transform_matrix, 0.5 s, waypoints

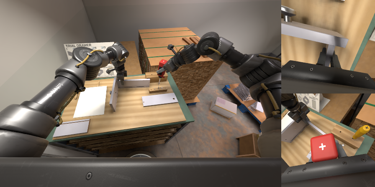R 644 -134 1110, 38 52 -76, 80 -60 0, 42. L 676 149 954, 0 1 -100, 100 5 0, 15. Base. Head 0 52. Camera 127 0 1513, 61 0 -79, 0 -100 0
right matrix: 0.458 0.801 0.385 0.644 0.610 -0.598 0.520 -0.134 0.646 -0.003 -0.763 1.110; gripper: 0.042
left matrix: -0.047 0.999 -0.003 0.676 0.999 0.047 0.011 0.149 0.011 -0.002 -1.000 0.954; gripper: 0.015
base: 0.000 0.000 0.000
head: 0.000 0.909

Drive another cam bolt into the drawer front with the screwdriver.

right matrix: 0.457 0.801 0.385 0.640 0.610 -0.598 0.520 -0.137 0.647 -0.003 -0.763 1.104; gripper: 0.032
left matrix: -0.052 0.999 -0.004 0.674 0.999 0.052 0.006 0.150 0.006 -0.004 -1.000 0.954; gripper: 0.038
